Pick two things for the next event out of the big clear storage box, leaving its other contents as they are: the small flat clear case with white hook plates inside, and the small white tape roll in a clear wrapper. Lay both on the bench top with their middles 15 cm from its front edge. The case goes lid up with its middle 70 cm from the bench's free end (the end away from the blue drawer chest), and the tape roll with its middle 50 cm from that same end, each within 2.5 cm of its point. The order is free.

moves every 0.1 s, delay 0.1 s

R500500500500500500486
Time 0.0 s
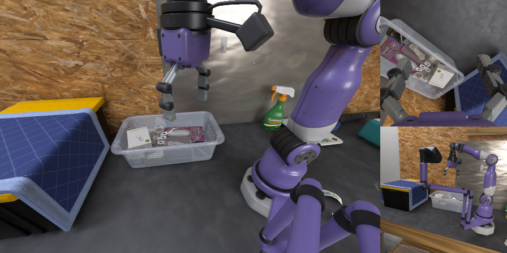C535 R501529308500600500440500420082

R499505505500498500500
R498513513500495500500
R498522521500491501500
R497529528501488501500
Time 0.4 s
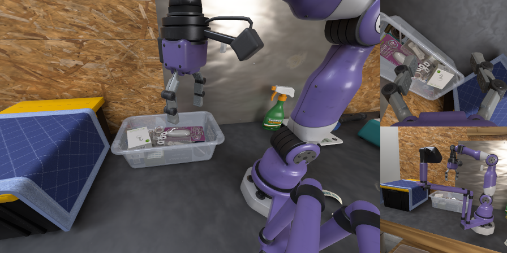C535 R500533312500600499445499417067

R495532533501486501500
R495533534501485501500
R496533533500485501500
R496533534501484502500
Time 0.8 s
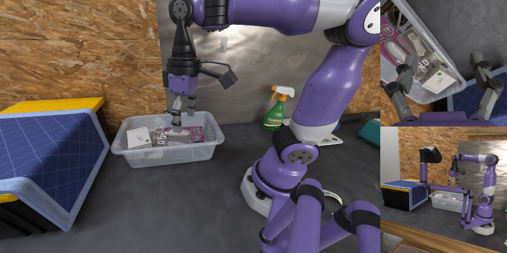C535 R498548326498600500464499407068

R495533533501483502500
R496532532500483502500
R496530530499484502500
R496528527500485502500
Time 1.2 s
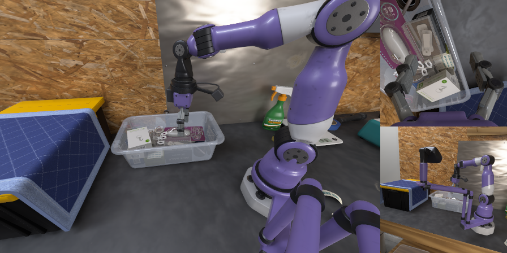C535 R496564342496600497492497400068

R496523523500487502500
R497517517500490502500
R498511511501494502500
R499507506501496501500
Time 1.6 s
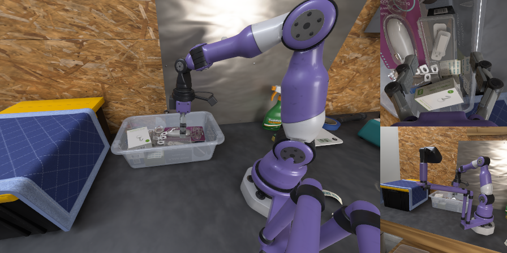C535 R495572350494600496508496400068

R500503503
R500501502
hold
hold
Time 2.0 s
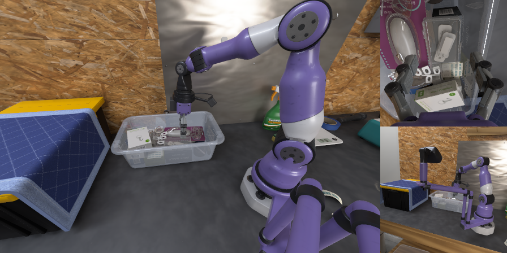C535 R495573351494600496510497401068

R498501499
R492505499
R485511499
R479517499500501500500
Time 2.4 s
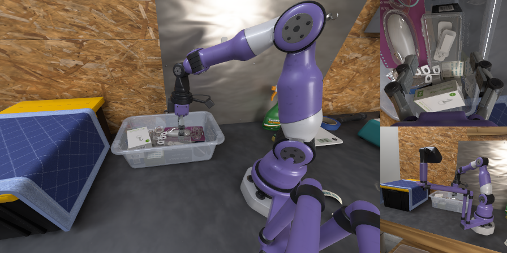C535 R493575351494600496509497400068

R477522498
R483522499500501501500
R491520499
R497516500
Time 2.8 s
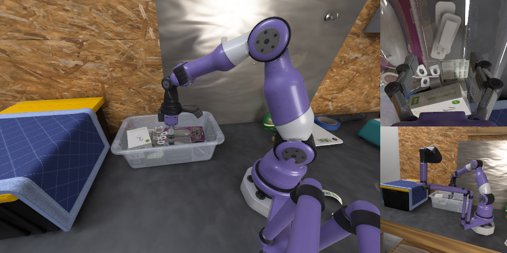C535 R484584350494600496508496400068

R500512500
R500507500
hold
hold
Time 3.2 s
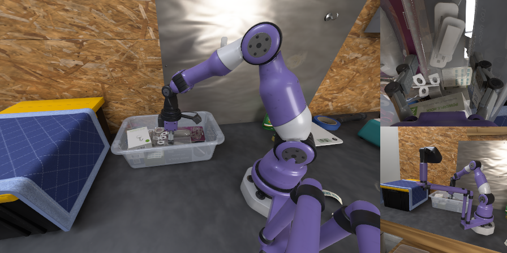C535 R484589350493600496508497400068

hold
R500500500500500500480
hold
hold
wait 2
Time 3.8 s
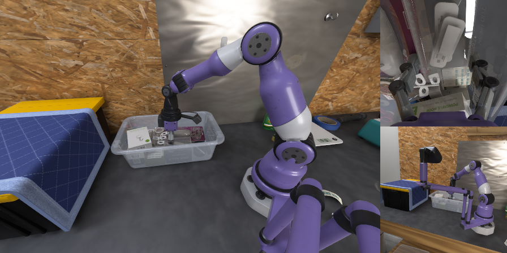C535 R484588350493600496508497400057

hold
R500494500
R501483500
R502471500
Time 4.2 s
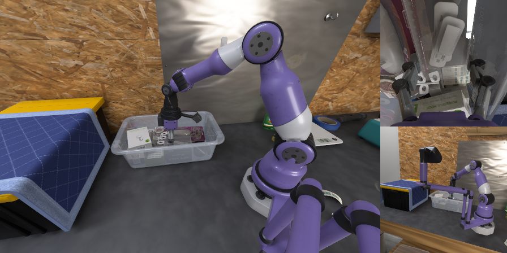C535 R484585350493600496508497400057

R505463501
R506463501
R506471500
R504483500
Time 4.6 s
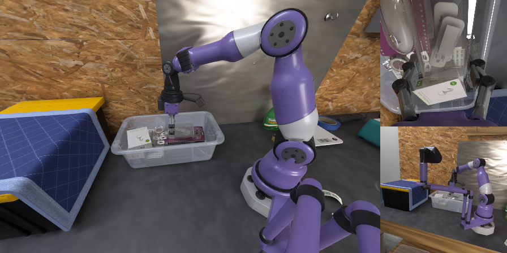C535 R486570350493600496508497400057

R502493501
hold
R500500500
hold
R501500493500501500500
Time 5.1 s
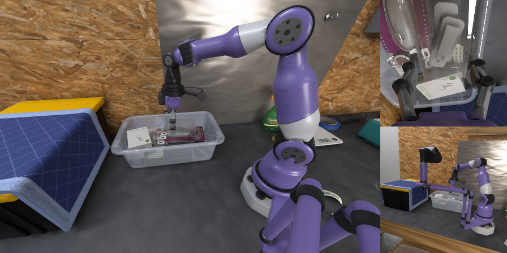C535 R487568350493600496508497400057

R504500481
R506500467500501499500
R508500456500501499500
R510500450
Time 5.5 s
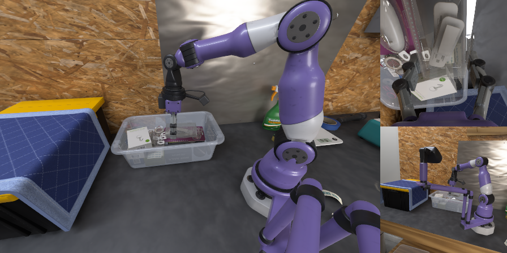C535 R488568342493600497507497400057

R510501448
R510505449499498500500
R509513451499497500500
R508523455499497499500
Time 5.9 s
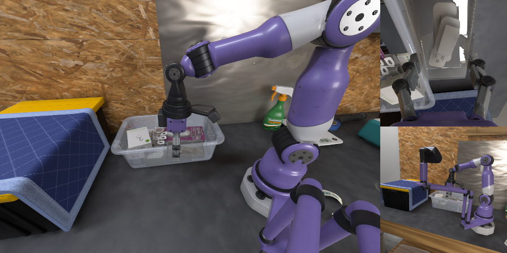C535 R493569320493600498507498400057

R508532461499497500500
R507538466499497500500
R506542469498496500500
R505542476
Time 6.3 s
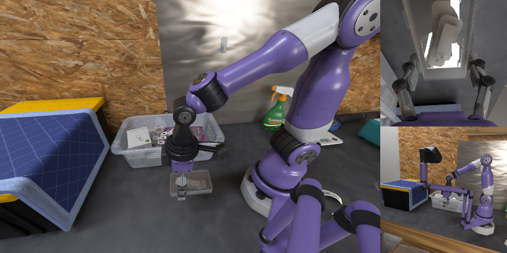C535 R496585300494600498512499401057

R503540486499499500500
R502533493
R501523498
R500512500
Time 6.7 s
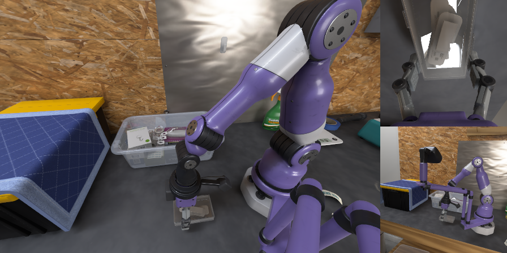C535 R498600295494600497514498401057

R500504500
hold
hold
R500500500500500500512
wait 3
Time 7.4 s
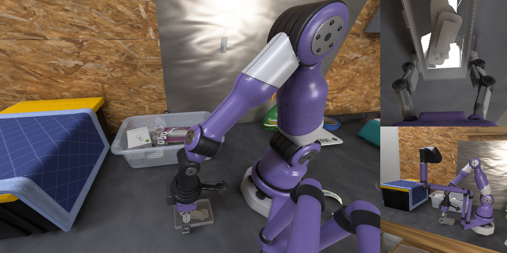C535 R498603295494600496514497401057

hold
hold
hold
hold
R500494500
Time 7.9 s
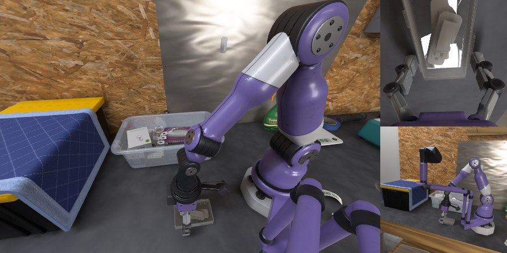C535 R498603295494600496514497401069

R500483500
R498471504500501501500
R496461510500503502500
R494457517499506503500
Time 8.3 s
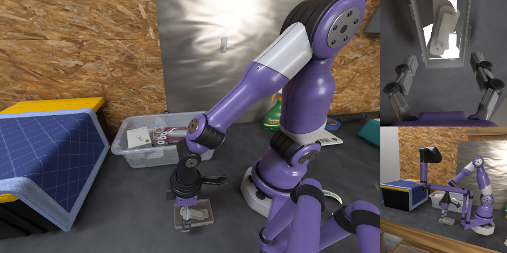C535 R497593296493600496513497401069

R492459523498509504500
R490463529499510504500
R488467534500512505500
R486474539500514505500
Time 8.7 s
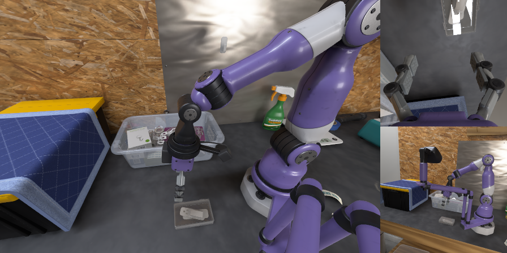C535 R493575307486599495500495400069

R485482543500514505500
R485489546501514506500
R485495548501514506500
R484498548502514505500
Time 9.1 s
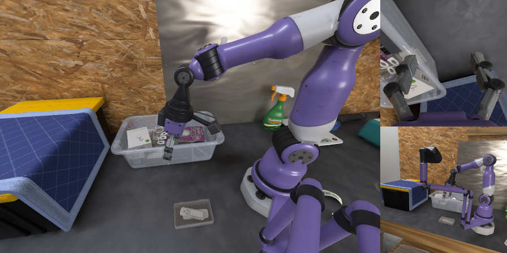C535 R487568326476597499479494402069

R484500548502513505500
R484501548502511506500
R485503549503510506500
R485506548503509505500
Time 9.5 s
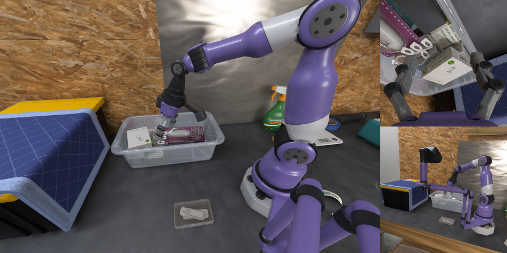C535 R480568347469595505463493408069

R485509545503508504500
R488510539503507503500
R491508529503505503500
R494505519502503502500
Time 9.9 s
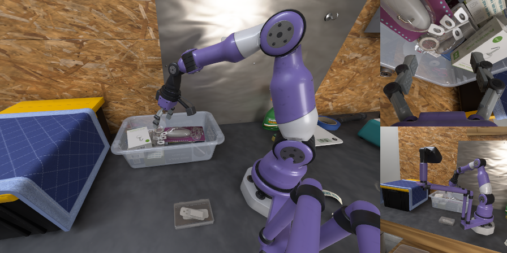C535 R475572364466593511454494412069

R496504512501502501500
R498503507
hold
R500500501
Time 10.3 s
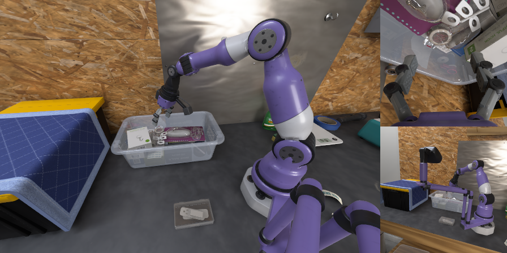C535 R473573370465593513451494413069

hold
hold
R497504502503501504491
R494510504505501508500
R491515505507500510500
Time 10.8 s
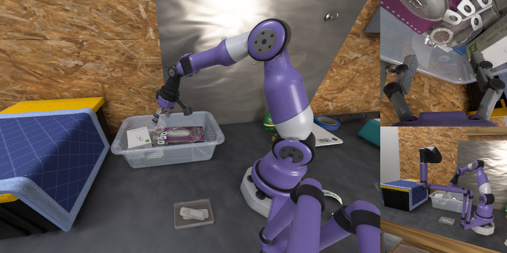C535 R472574371463591515451494413069

R491518505508500512500
R493519504507500511500
R496519503505500508500
R499516502503500504500
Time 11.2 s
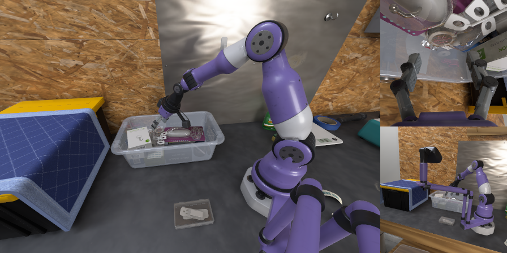C535 R469582373448582525452496413060

R500512500502500502500
R500507500
R500502500
hold
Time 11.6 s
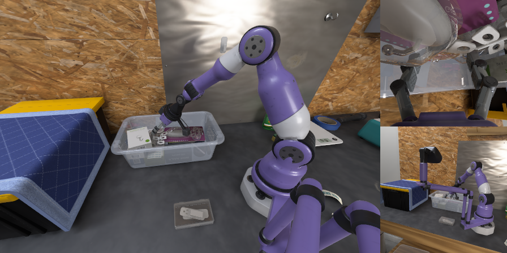C535 R468587373445579527452497412060

hold
R500500500500500500469
hold
hold
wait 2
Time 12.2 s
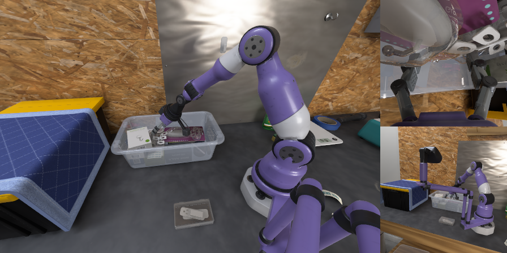C535 R468587373445579527452497412054

hold
R500501500500501499500
R499500502500504499500
R499497504500507500500
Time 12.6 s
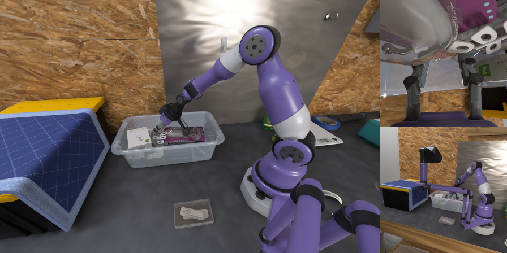C535 R468587374446579529450497414038

R499486503500508500500
R500473502500506500500
R504464499500500500500
R508461495500494500500
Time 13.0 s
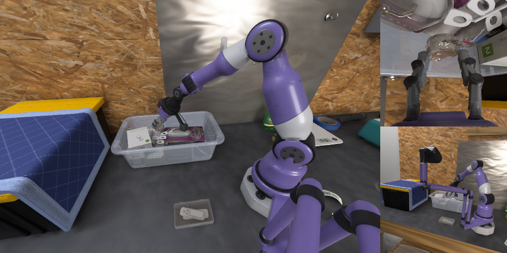C535 R469576374448579532444496417038

R508469495500493500500
R506479497500494500500
R503489498
hold
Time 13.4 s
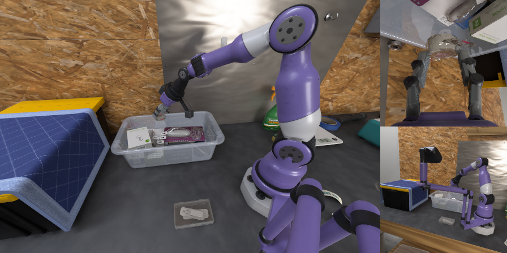C535 R472566373445579528450497413038

hold
hold
hold
R497500487500497500500
R493500472500493500500
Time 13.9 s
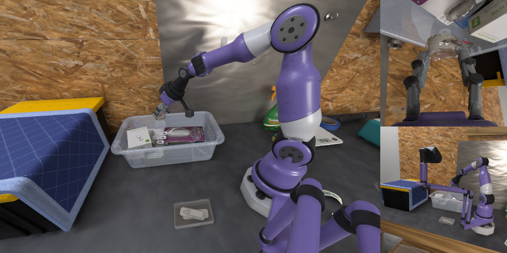C535 R471566370445579527452496412038

R491500459500489500500
R489500451500486500500
R488500448500485500500
R488500447499484500500
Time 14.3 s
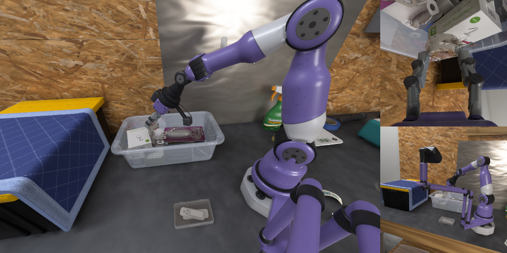C535 R466566349441579517470497405038

R489500446499484500500
R489500446499484500500
R488500446499484500500
R488501446499484500500
